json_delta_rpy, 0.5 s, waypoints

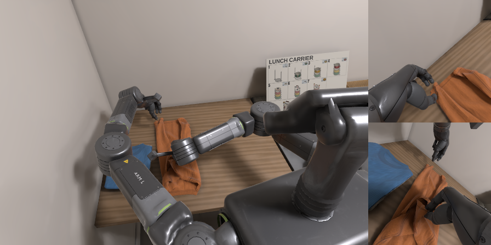R 437 155 61, 4 2 -100, 98 -18 3, 0, tips 14 39 125, 22 48 125, 7 48 126, -10 43 56, -22 42 51. L 712 172 87, -6 -18 -98, -88 47 -4, 28, tips 15 -26 124, 24 -68 125, 6 -68 125, -9 -40 66, -21 -39 60. Base. Camera -64 265 764, 69 -20 -69, -32 -95 -4

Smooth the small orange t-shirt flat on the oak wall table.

{"right": {"position": {"x": 5.9, "y": 26.9, "z": 1.6}, "rotation": {"roll": 1.0, "pitch": -0.5, "yaw": 0.0}, "thumb": {"thumb_x": 3.4, "thumb_y": 24.6, "thumb_z": -10.2}, "index": {"index_x": -2.4, "index_y": -10.5, "index_z": -4.5}, "middle": {"middle_x": -2.7, "middle_y": -10.7, "middle_z": -6.2}, "ring": {"ring_x": -0.1, "ring_y": 0.3, "ring_z": -0.1}, "little": {"little_x": 0.4, "little_y": 0.0, "little_z": -0.1}}, "left": {"position": {"x": 0.1, "y": 0.0, "z": -0.1}, "grip": 0.28, "thumb": {"thumb_x": 0.1, "thumb_y": 0.1, "thumb_z": 0.0}, "index": {"index_x": 0.0, "index_y": -0.1, "index_z": 0.0}, "middle": {"middle_x": 0.0, "middle_y": -0.1, "middle_z": 0.0}, "ring": {"ring_x": -0.1, "ring_y": -0.7, "ring_z": -0.7}, "little": {"little_x": 0.2, "little_y": 0.0, "little_z": 0.0}}, "base": {"forward": 0.0, "left": -0.1, "turn_left": 0.0}}
